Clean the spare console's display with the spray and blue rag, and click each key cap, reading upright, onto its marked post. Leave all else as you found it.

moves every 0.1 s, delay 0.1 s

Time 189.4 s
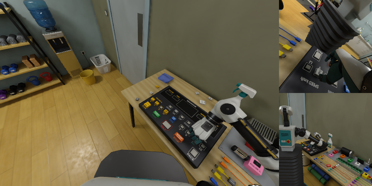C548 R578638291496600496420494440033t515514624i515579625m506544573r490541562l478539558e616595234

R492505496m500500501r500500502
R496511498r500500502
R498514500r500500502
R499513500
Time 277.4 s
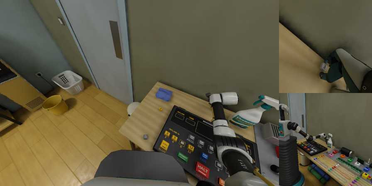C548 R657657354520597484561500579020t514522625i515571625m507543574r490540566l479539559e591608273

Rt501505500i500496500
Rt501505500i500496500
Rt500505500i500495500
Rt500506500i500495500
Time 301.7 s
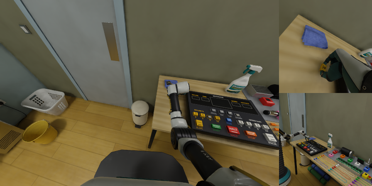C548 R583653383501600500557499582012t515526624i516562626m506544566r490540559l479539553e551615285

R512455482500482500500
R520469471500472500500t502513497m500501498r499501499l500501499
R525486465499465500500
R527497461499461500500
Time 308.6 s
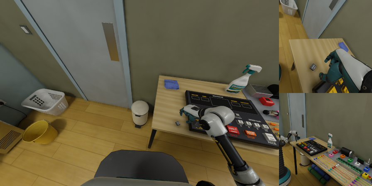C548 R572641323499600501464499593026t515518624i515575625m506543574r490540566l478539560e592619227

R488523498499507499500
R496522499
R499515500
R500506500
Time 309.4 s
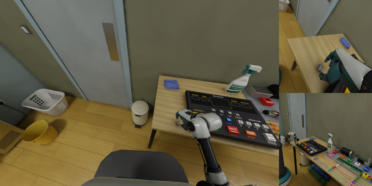C548 R569649322500600500470500595026t515518624i515575625m506543574r490540566l478539560e578627225

hold
hold
hold
R498500502
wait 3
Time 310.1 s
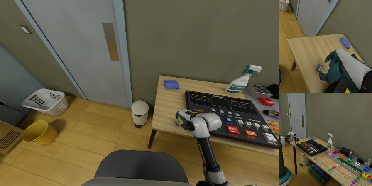C548 R569650323500600500470500595026t515518624i515575625m506543574r490540566l478539560e577627226

R498508501t500504500i500495500
R497516501
R497519501t500504500i500495500
R498514501t500504500i500495500
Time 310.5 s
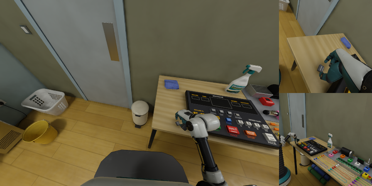C548 R569654323500600500470500595020t515522624i515571625m506543574r490540566l478539560e573628225

Ri500495500
R499502500t500503500i500495500
Rt500504500i500495500
Ri500495500
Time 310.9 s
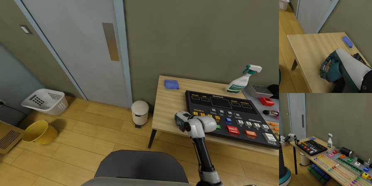C548 R569657323500600500470500595015t515525624i515566625m507543574r490540566l478539560e572629225

Rt499500500i500499500
Rt500504499i501495498r500500499l501500499
Rt500508498i501491497m500500497r500500497l501501498
Rt501512497i501489496l501500497
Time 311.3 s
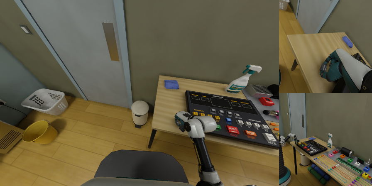C548 R568657323500600500470500595013t515526624i516564625m507543574r490540565l479539559e572629225

Ri501490497m500500497r500500497l501500497
R499498500i502490497m500500497r500500497l501500497
R499495500m500500497r500500497
R499490500m500500497r500500497l500500498
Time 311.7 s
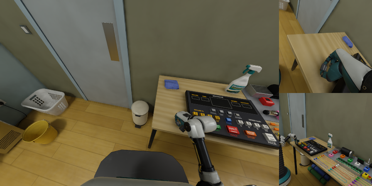C548 R569657323500600500470500595011t515527624i516563625m507544570r490540561l479539555e572629225

R499479501
R501467501500502500500m500500497r500501497l500500498
R512457502501508500500
R525457503500515500500m500500497l500501498
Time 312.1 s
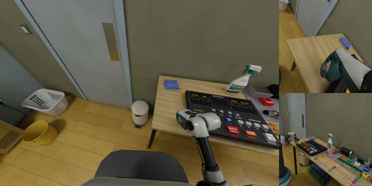C548 R570645323500600500474500596011t515527624i516563625m507544566r491541558l479539553e580626227

R540470504500523500500m500501497r499501499
R550486505500529500500
R554496505500533500500
R555498505500534500500t502511497r500501499l500501499
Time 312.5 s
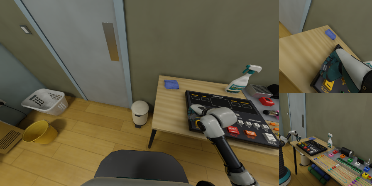C548 R586638325500600500504500600012t515527624i516563625m507545563r490542557l479540552e597616226

R554499506500533500500
R555499506500533500500
R555499506500534500500
R556499506500534499500
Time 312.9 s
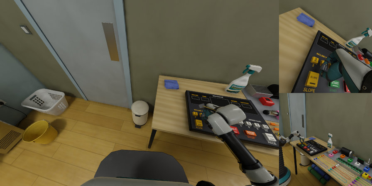C548 R608638327499600500548500588012t516527624i516563625m507545563r490542556l478541551e608605226

R555499505500533499500
R555499505500533499500
R554499505500533500500
R555499506500534500500
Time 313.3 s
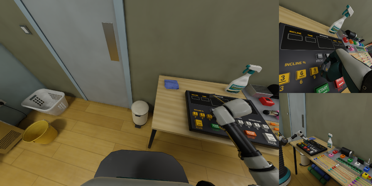C548 R634638329499600501585500553012t516527624i516563625m507545563r490542556l478541551e608605236

R555499506499534499500
R554499505499533499500
R552499505500532500500
R549500505500531500500
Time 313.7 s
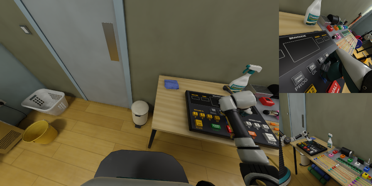C548 R656637331499600501600500509012t516527624i516563625m507545563r490542556l478541551e604606254

R541500504499526499500
R531500503499520499500
R518500502500513499500
R508500501500507500500
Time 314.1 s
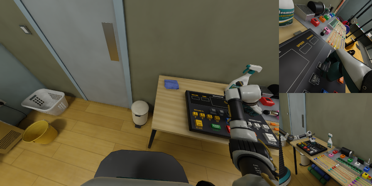C548 R671638332500600500598500479012t516527624i516563625m507545563r490542556l478541551e600601270

R502500500500503500500
hold
R498498500500500499500
hold
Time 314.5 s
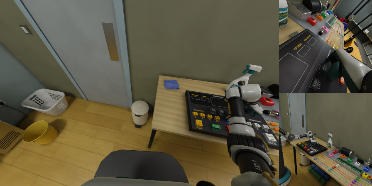C548 R672638333500600500597500477012t516527624i516563625m507545563r490542556l478541551e600600272

hold
hold
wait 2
R499497497
hold
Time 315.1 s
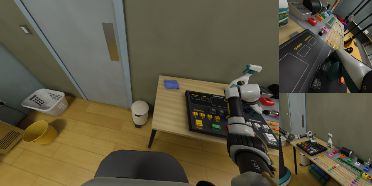C548 R671638333500600500597500477012t516527624i516563625m507545563r490542556l478541551e600600272

hold
hold
R500505499
R501511499499499501500
R500512499
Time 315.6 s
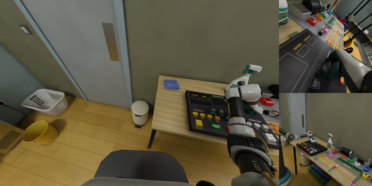C548 R672640332500600500597500477012t516527624i516563625m507545563r490542556l478541551e600600272

R500508499
R499505499
R498503499
hold
